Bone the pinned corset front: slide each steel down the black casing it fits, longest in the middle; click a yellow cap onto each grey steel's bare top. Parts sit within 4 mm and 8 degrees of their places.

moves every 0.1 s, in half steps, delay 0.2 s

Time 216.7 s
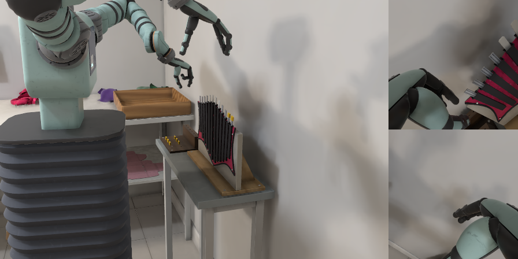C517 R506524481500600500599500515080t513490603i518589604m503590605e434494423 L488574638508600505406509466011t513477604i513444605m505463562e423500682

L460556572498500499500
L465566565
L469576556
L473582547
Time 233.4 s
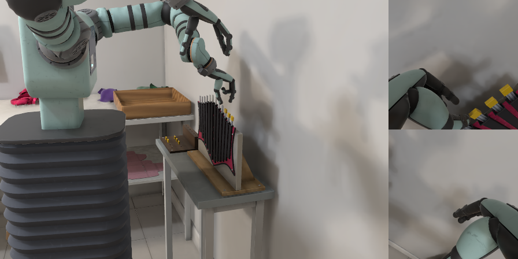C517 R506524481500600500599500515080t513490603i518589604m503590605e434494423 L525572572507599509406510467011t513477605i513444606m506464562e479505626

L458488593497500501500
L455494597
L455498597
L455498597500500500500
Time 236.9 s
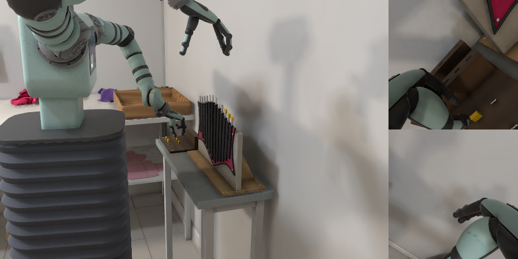C517 R506524481500600500599500515080t513490603i518589604m503590605e434494423 L483633668508600503406509466011t513477605i513444606m506464562e425530683

hold
L500506500
L498518499
L498524499
L498526499
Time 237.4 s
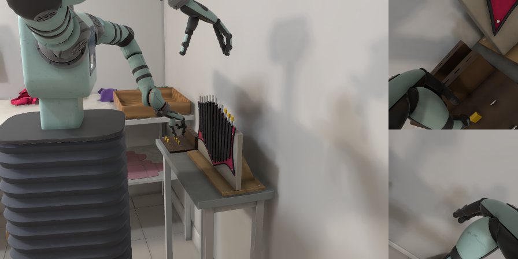C517 R506524481500600500599500515080t513490603i518589604m503590605e434494423 L483634668508600503406509466011t513477605i513444606m506464562e425532683

L498524499
L498518499
L497508501
hold
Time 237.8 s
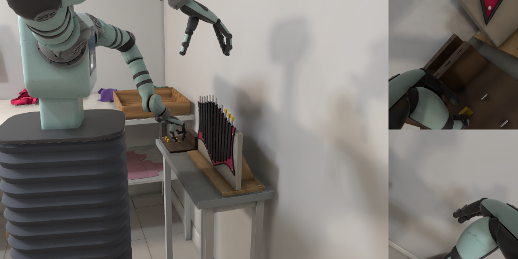C517 R506524481500600500599500515080t513490603i518589604m503590605e434494423 L483640668508600503406509466011t513477605i513444606m506464562e426536682

hold
Lt500497500i500504500
Lt500494500i501506500
Li501507500
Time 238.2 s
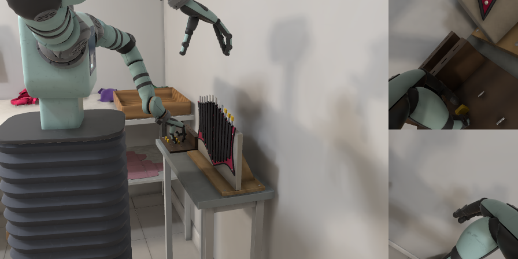C517 R506524481500600500599500515080t513490603i518589604m503590605e434494423 L483641668508600503406509466010t513477605i513445606m506464562e426537682

Lt500495500i501507500
Lt499495500i500507500
Lt500495500i501507500
Li501506499
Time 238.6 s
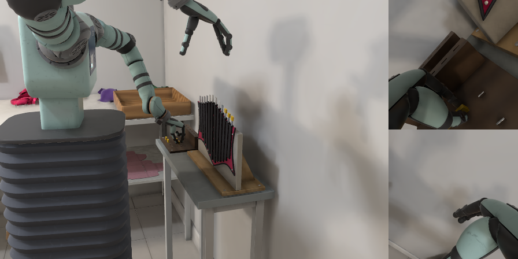C517 R506524481500600500599500515080t513490603i518589604m503590605e434494423 L483641668508600503406509466001t513471605i514452606m506464562e426537682

Lt501496498i501506498
L498496499t501494497i501506497m500500497
L498484499t501492497i501507497
L498468499t500491498i501507498
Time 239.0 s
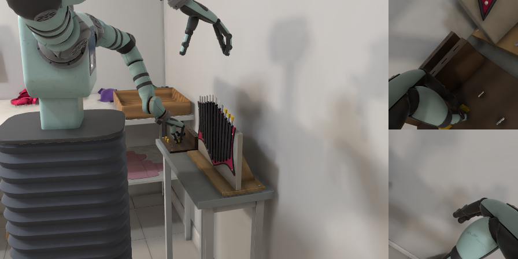C517 R506524481500600500599500515080t513490603i518589604m503590605e434494423 L483641668508600503406509466000t513470605i514456606m506463562e426537682

L499444502t500492498m500500497e493456510
L500420500e486436513
L498404496e476426513
L500394493t501493498i501508497m500500498e472424510
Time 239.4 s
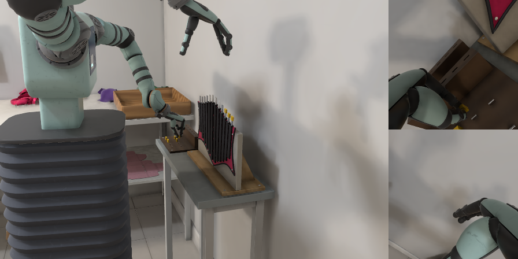C517 R506524482500600500599500515080t513490603i518589604m503590605e434494423 L483630668509600503406509466000t512469605i514455606m506463558e424527684

L505394486
L506394480
L509398472
L515400464
